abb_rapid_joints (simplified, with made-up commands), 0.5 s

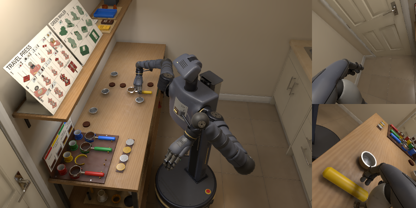R joints 106 130 -123 60 124 -86 -125, 26 -671 30, 0 0 -100, 65 76 0, 44, tips 15 18 124, 24 76 125, 6 76 125, -10 41 66, -22 39 59. L joints 111 73 -59 112 92 -106 39, 420 351 485, 0 0 -100, -100 0 0, 96, tips 15 12 123, 21 -106 124, 4 -106 125, -13 -107 122, -28 -104 102. Torso joints 693. Base. Camera 879 898 1440, -41 -63 -66, -84 55 -1
T_ROB_R: MoveAbsJ [105.8,130.0,-123.5,59.6,124.2,-86.4,-125.3], v10, fine, tool0;
T_ROB_R: g_MoveTo 43.6;
T_ROB_R: Set_thumb [15.5,17.7,124.1];
T_ROB_R: Set_index [23.8,76.3,125.0];
T_ROB_R: Set_middle [6.2,76.4,125.2];
T_ROB_R: Set_ring [-10.0,40.5,65.6];
T_ROB_R: Set_little [-21.7,39.0,59.2];
T_ROB_L: MoveAbsJ [110.8,73.0,-58.9,112.5,91.7,-106.2,38.5], v10, fine, tool0;
T_ROB_L: g_MoveTo 96.0;
T_ROB_L: Set_thumb [15.1,12.0,123.1];
T_ROB_L: Set_index [21.1,-105.7,124.2];
T_ROB_L: Set_middle [4.0,-106.2,125.3];
T_ROB_L: Set_ring [-12.5,-106.9,121.5];
T_ROB_L: Set_little [-28.1,-104.4,102.2];
Set_torso [692.5];
Set_base [0.0,0.0,0.0];

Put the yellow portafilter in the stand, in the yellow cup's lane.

T_ROB_R: MoveAbsJ [108.0,129.7,-125.8,58.0,123.7,-85.8,-126.4], v30, fine, tool0;
T_ROB_R: g_MoveTo 44.1;
T_ROB_R: Set_thumb [15.5,17.5,124.0];
T_ROB_R: Set_index [23.8,76.0,125.9];
T_ROB_R: Set_middle [6.1,76.8,125.2];
T_ROB_R: Set_ring [-10.0,40.4,66.5];
T_ROB_R: Set_little [-21.5,39.5,59.2];
